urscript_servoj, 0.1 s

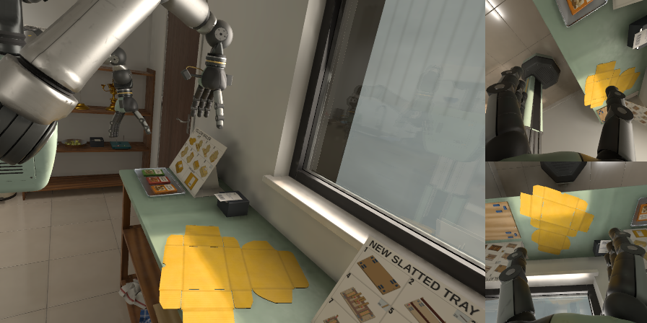R joints 145 0 -125 79 -70 60 72, 528 -6 503, 0 0 -100, 0 100 0, 126, tips 0 -75 145, 23 74 147, 0 74 147, -23 74 147. L joints 20 109 -17 116 -72 29 -96, 394 460 327, 12 -26 -96, 83 -51 24, 126, tips 0 76 145, 23 -74 147, 0 -74 147, -23 -74 147. Torso joints 829. Base. Camera 145 -817 669, 52 80 -31, 85 -50 15
servoj([2.5259, -0.0029, -2.1817, 1.3787, -1.2195, 1.0446, 1.2639]) # right
rq_move(0) # right
set_thumb([0.000, -0.075, 0.145]) # right
set_index([0.023, 0.074, 0.147]) # right
set_middle([0.000, 0.074, 0.147]) # right
set_ring([-0.023, 0.074, 0.147]) # right
servoj([0.3511, 1.9066, -0.2927, 2.0254, -1.2568, 0.5071, -1.6833]) # left
rq_move(0) # left
set_thumb([0.000, 0.076, 0.145]) # left
set_index([0.023, -0.074, 0.147]) # left
set_middle([0.000, -0.074, 0.147]) # left
set_ring([-0.023, -0.074, 0.147]) # left
set_torso([0.829])
set_base([0.000, 0.000, 0.0000])

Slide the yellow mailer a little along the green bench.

servoj([2.5256, -0.0036, -2.1827, 1.3776, -1.2196, 1.0450, 1.2628]) # right
servoj([0.4994, 1.8036, -0.4540, 2.0594, -1.2501, 0.4702, -1.5330]) # left
